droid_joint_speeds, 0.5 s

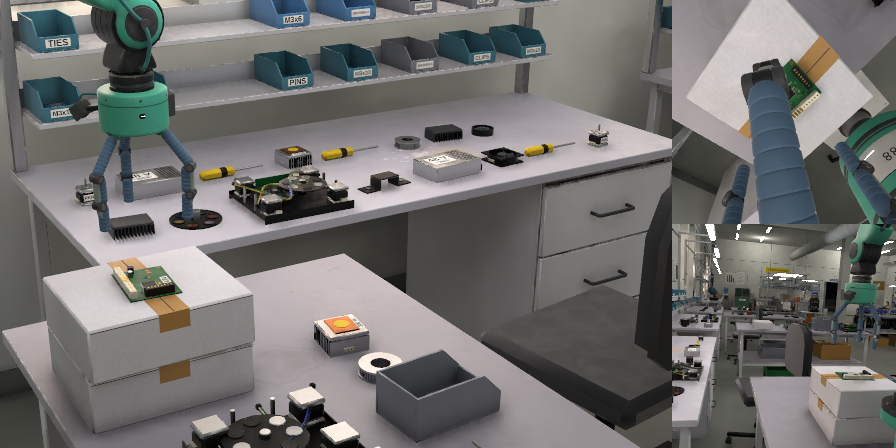R joints -8 -11 36 119 0 36 14, 466 59 278, 0 0 -100, -10 -99 0, 128. Torso joints 161. Camera -28 -1355 838, 47 80 -36, 86 -51 0

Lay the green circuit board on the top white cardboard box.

done
